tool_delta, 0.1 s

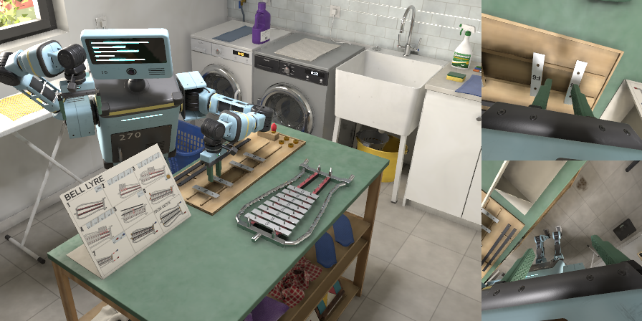R -560 760 1590, 0 100 0, -93 0 -36, 110. L -102 1061 1651, 0 100 0, -59 0 -81, 38. Base. Camera 1145, 0 51 86, 100 0 0

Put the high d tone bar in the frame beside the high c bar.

R500500500 L480531516499499501500
